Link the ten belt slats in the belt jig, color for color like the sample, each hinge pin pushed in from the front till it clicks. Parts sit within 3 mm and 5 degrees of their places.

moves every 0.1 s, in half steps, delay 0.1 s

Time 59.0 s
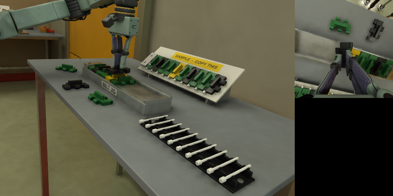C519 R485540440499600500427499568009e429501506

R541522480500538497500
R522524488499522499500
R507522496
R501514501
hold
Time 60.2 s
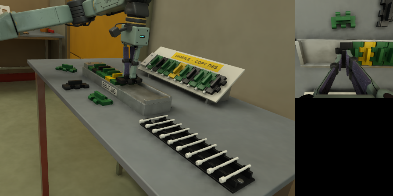C519 R492546437500600500441500580009e432505503

R503502503
R499502499
R497504497
R499506499
R500508500
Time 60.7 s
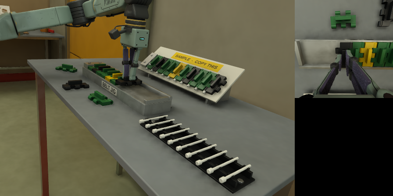C519 R491547437500600500441500580009e432505503

R500510500
R500512500
hold
hold
hold
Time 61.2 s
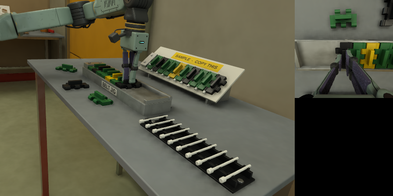C519 R491550437500600500441500580009e432506504

R500500500500500500511
hold
hold
hold
hold
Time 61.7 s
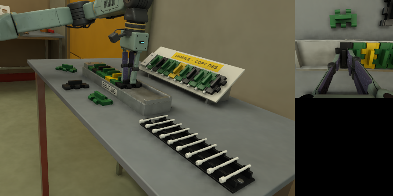C519 R491550437500600500441500580021e432506504

hold
R499492501
R497478503
R488470511500490500510
R473468524500474500500
R454478541500458500500
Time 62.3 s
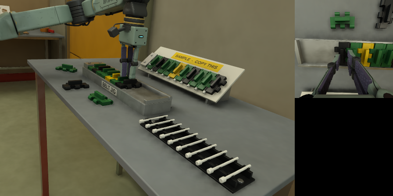C519 R488544440500600500434500575024e430503506

R436490557500442500500
R427498565500434500500
R423500567500430500500
R424500565500432503500
R424500568500430503500
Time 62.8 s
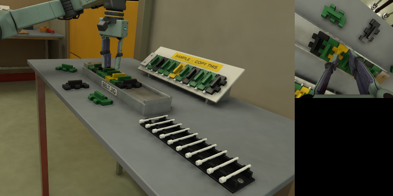C519 R469543457501600500403501524031e411499525

R424502568500432503500
R421502568499430501500
R423500567499430501500
R424500568500432503500
R424500568500432503500
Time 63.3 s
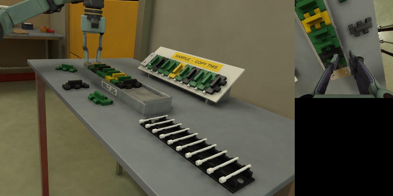C519 R450543474501600500406501465031e389496536

R424500568501430501500
R424502568501430501500
R424502568500430503500
R424504565499432501500
R431510561500438500500
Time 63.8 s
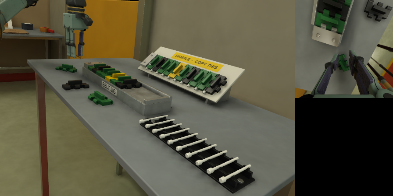C519 R427544494501600500452500412031e350493541

R446524548501452501500
R467544529500470503500
R484548515500484503500
R493536507
R499518501
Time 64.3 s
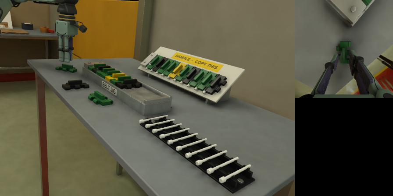C519 R419553501500600500477500403031e337496540

R500508500
hold
hold
hold
R501508499500500500491
R501518499
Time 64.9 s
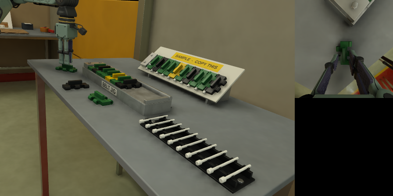C519 R419555501500600500477500403031e337497540

R500520500
R500516500500502500480
hold
R500502500
hold
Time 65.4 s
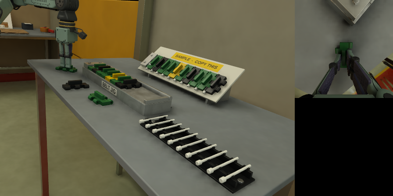C519 R419558501500600500476500403011e338498541

hold
hold
R500498500
R500486500
R501466499
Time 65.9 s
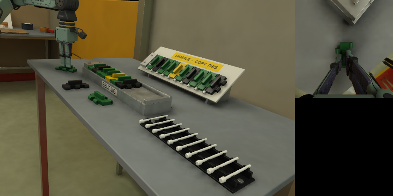C519 R419557501500600500476500403009e337498541

R506438495500504500500
R512422489500510500500
R531430472500526500500
R552452453500542500500
R567478440500554500500
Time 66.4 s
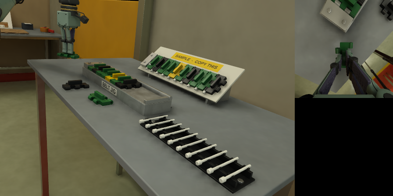C519 R425541495500600500458500409009e348491540

R574494433500562500500
R576500432500564500500
R578500428499564499500
R576500429499564499500
R575500430499564499500
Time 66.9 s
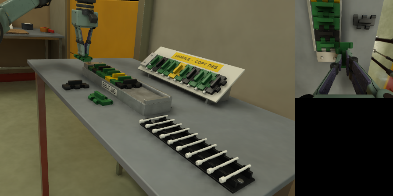C519 R444540478499600500417499444009e375491538

R576502432500562497500
R576502432500562497500
R575500430499564499500
R577500431499566499500
R576502432500562497500
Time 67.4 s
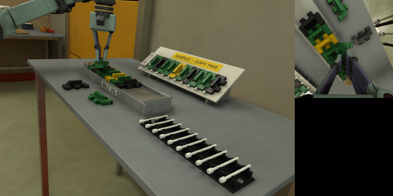C519 R465540459499600500400499501009e404495527

R577502431499564499500
R577500431499564499500
R574500433500562497500
R573502435500560497500
R569502439500556497500
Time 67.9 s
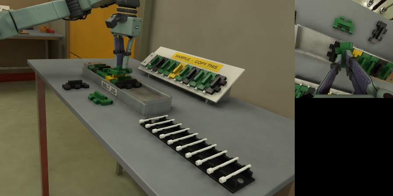C519 R488540438499600500422499562009e430500504

R554510452500546497500
R540520464500534497500
R524526481499518499500
R510524496
R501512501
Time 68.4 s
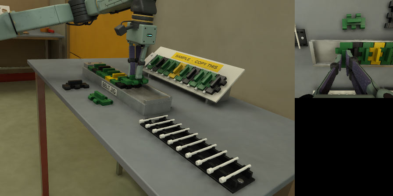C519 R497545430500600500441500581009e437503494

hold
R500500500
hold
R501502501
R501506501
R501512501
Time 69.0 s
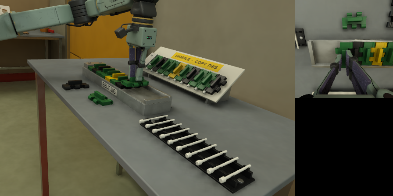C519 R497546430500600500441500580009e437504494

R503510503
R504504502
R499502499
R496504498
R499506499
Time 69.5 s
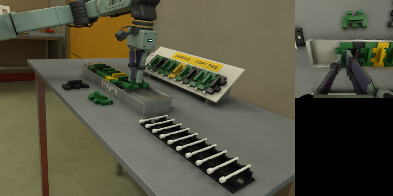C519 R497547430500600500441500580009e437505495

R500508500
R501510501
R501512501
hold
R500502500
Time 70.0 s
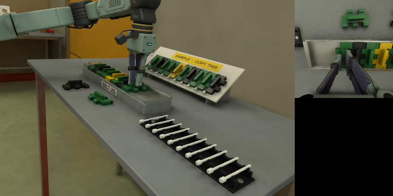C519 R497550430500600500441500580009e437506495

hold
hold
R500502500500500500511
hold
R500500500
hold
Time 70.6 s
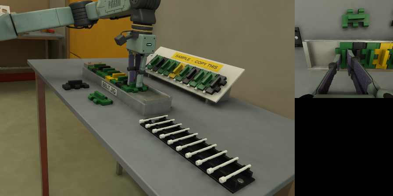C519 R497550430500600500441500580021e437506495

R499490499500502500500
R497474500500504500500
R489466497500520500509
R472472490500544500500
R456482483500568500500
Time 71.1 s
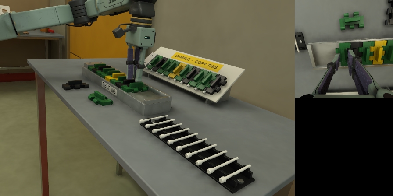C519 R495544429500600500450500587025e436504495

R443492481500588500500e488488516
R439500480501598501500e486486518
R439502480501596501500e494502514
R440504478499596501500e498514513
R440508478499596501500
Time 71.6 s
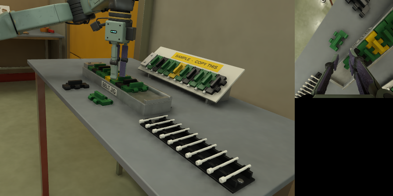C519 R479543424500600500533500594030e434502499

R450522483501578501500
R465546488501556501500
R482552495501530501500
R493540498499512501500
R499520499
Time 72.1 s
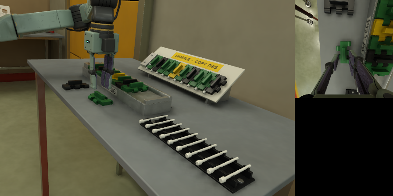C519 R469553420500600500577500564030e435510502

R500508500
R500502500
hold
hold
R500510500500500500491
R500520500
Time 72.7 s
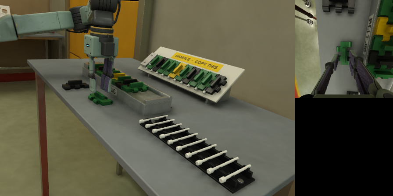C519 R469555420500600500577500564029e435512502

R501520499
R501516499500500500483
hold
hold
hold
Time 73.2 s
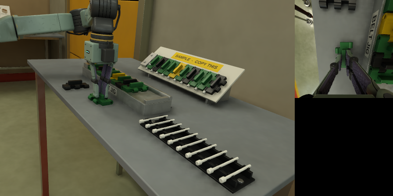C519 R470559420500600500577500564010e435513502

hold
R500500500500500500496
R500498500
R500486500
R500466500
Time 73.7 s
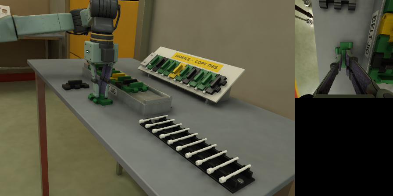C519 R470557420500600500577500564009e435513502

R503440500500494500500
R511422501500486500500
R528428502500464500500
R545450502501440501500
R561474502500420500500
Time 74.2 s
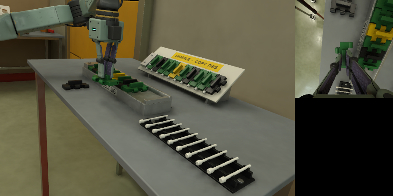C519 R474542421500600500563500578009e434505499

R568492504501410499500
R571500504501408499500
R568502504500410497500
R565500504500412497500
R563502505500416497500
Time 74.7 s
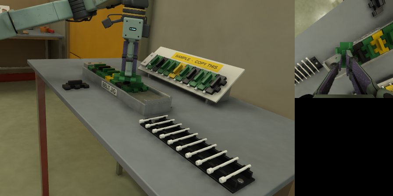C519 R494540422499600500475500597009e437498488

R551512503500436497500
R535520501500454497500
R520524501500474500500
R507522502500490500500
R501514501
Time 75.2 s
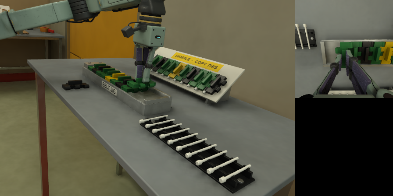C519 R502544422500600500441500581009e439500484

hold
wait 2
R501502501
hold
R501506501
R501510501
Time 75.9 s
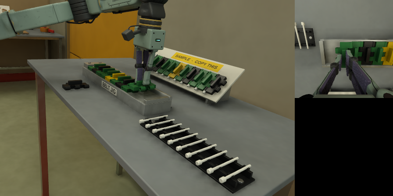C519 R503545422500600500441500581009e439501485

R501508501
R501504501
R499502499
R497502497
R499504499
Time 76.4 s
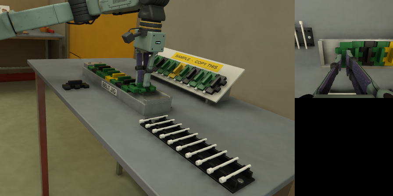C519 R503547422500600500441500581009e439501485

R500508500
R501512501
R500512500
R500508500
hold
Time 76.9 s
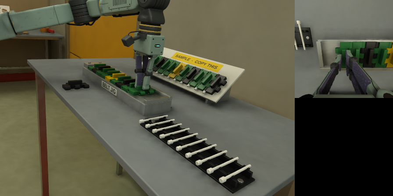C519 R503550422500600500441500581009e440502486

hold
R500500500500500500511
hold
hold
hold
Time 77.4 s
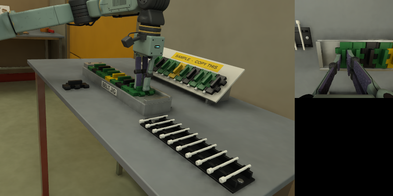C519 R503550422500600500441500581021e440503486

R500498500
R499486501
R491472502500500500510
R471468510
R449470521
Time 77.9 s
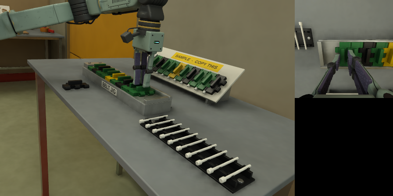C519 R500545423500600500441500581027e438500487

R429484532
R413496535
R407500537
R409500539
R409502539
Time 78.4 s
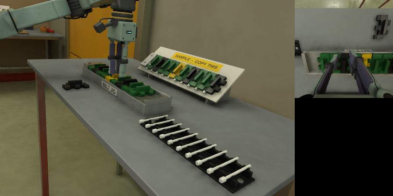C519 R477543433501600500441501581031e427497507

R407502537500498503500
R406502539
R409502536
R412510536
R419520532
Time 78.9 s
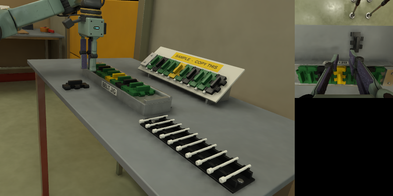C519 R452544443501600500440501580031e412497523

R441536524
R467548514
R484544506
R494528503
hold
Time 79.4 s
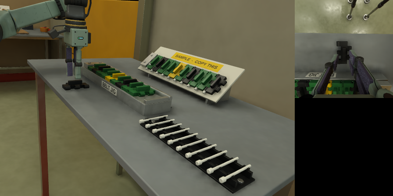C519 R443554446500600500440500580031e407501529

R500502500
hold
hold
R500510500500500500491
R501520501
R501520501
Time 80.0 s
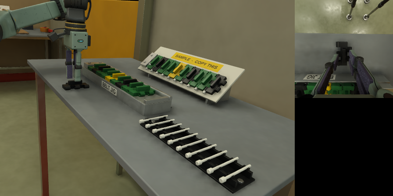C519 R443556446500600500440500580025e407503529

R500516500500500500481
R499510499
hold
R500500500
hold
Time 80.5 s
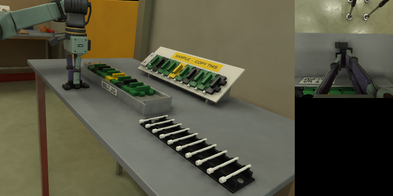C519 R443559446500600500440500580010e407503529

hold
R500496500500500500497
R500482500500502500497
R500464500500500500497
R506438497500492500500
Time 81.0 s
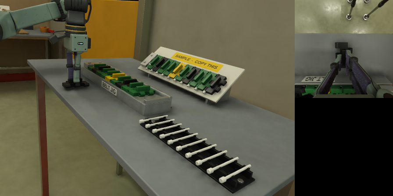C519 R443556446500600500441500581009e407503529

R513418494500482500500
R531430483500458500500
R548458476500432500500e525462462
R561480469500414500500e538478458
R568494468501406499500e549500456
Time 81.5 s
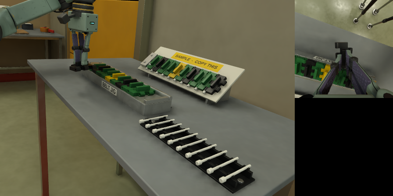C519 R452540442499600500414499551009e409492523

R571500466500404497500e545498454
R570502464499402499500e548506454
R568500466500404497500e542500454
R570500467500402497500e541502450
R571500466500402497500e541506447
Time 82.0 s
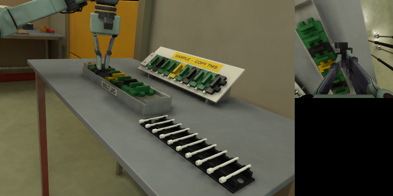C519 R471540433499600500408499462009e422492510

R568502466500404497500e534498445
R568500466500404497500
R568498466500404497500e531500442
R571500466499402499500e537516440
R568504468500404500500
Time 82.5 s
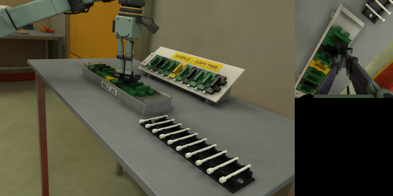C519 R490539423500600500476500403009e432492494

R565502468501406499500
R563500468502414496500
R552510475500430497500
R538520482500448497500
R520526490500470497500
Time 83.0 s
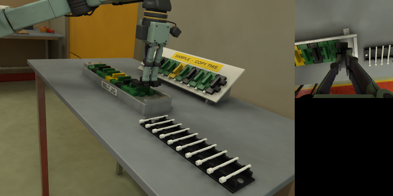C519 R507542415499600500555500416009e440494473

R507522496499488499500
R503514500
R501504501500500500500
hold
hold
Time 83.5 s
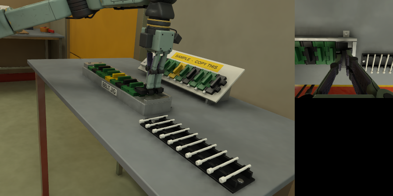C519 R508545414500600500559500419009e440496473

R500508500
R500514500
R501510501
R503504503
R500500500
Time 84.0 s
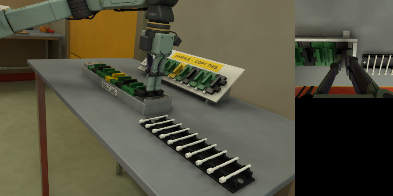C519 R508547415500600500559500419009e441497474

R497502497
R497506497
R500508500
R501510501
R501512501
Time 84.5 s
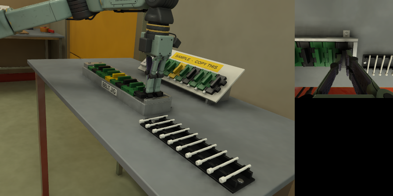C519 R508549414500600500559500419009e441497474

R500508500
hold
hold
R500500500500500500510
hold
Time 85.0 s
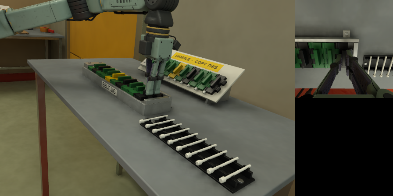C519 R508550414500600500559500419011e441498474

hold
hold
R500498500
R500484500
R499466501
